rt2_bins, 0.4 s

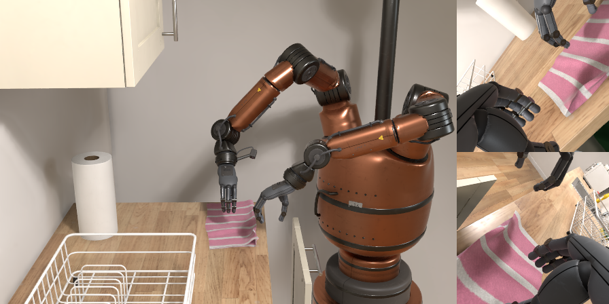R 571 -120 979, 0 2 -100, 69 73 2, 60, tips 12 3 104, 18 75 105, 3 76 105, -10 76 102. L 592 56 1003, 4 -3 -100, -73 68 -5, 39, tips 12 -13 104, 18 -66 105, 3 -65 105, -10 -66 102. Camera 1668 1024 1694, -65 -68 -33, -72 69 -1

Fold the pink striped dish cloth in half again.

0 131 127 108 128 128 130 66 128 128 128 128 128 128 128 128 128 128 128 128 128 128 128 128 128 128 131 128 128 128 128 128 128 128 128 128 128 128 128
